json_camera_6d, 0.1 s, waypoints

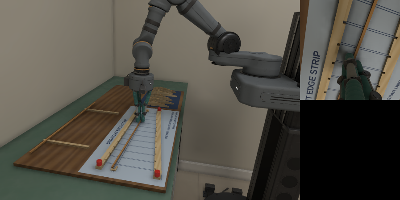R -43 81 943, -5 94 33, 67 -22 71, 10. Base. Camera 1224, 4 -94 -34
{"arm": {"position": [-0.043, 0.081, 0.943], "rotation": [-0.742, -0.254, 0.620, 0.669, -0.216, 0.712], "gripper": 0.010}, "base": [0.000, 0.000, 0.000]}

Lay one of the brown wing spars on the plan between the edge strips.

{"arm": {"position": [-0.042, 0.084, 0.945], "rotation": [-0.742, -0.255, 0.620, 0.669, -0.219, 0.710], "gripper": 0.007}, "base": [0.000, 0.000, 0.000]}
